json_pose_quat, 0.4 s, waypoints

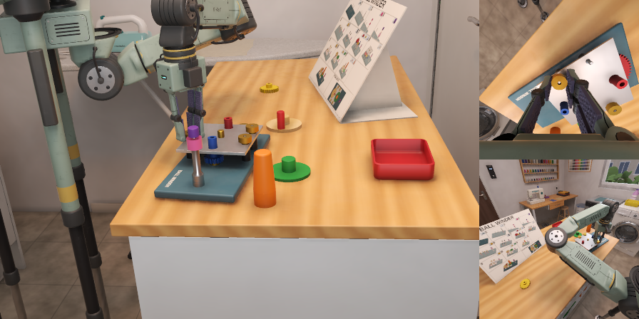R 386 -352 79, 0 0 -100, 89 46 0, 26. Base. Camera 253 -1434 473, 20 90 -40, 97 -24 -6
{"arm": {"position": [0.386, -0.352, 0.079], "rotation": [0.001, 0.522, 0.853, 0.000], "gripper": 0.026}, "base": [0.000, 0.000, 0.000]}

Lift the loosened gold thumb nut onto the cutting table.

{"arm": {"rotation": [0.000, 0.080, 0.997, 0.001], "gripper": 0.018}}
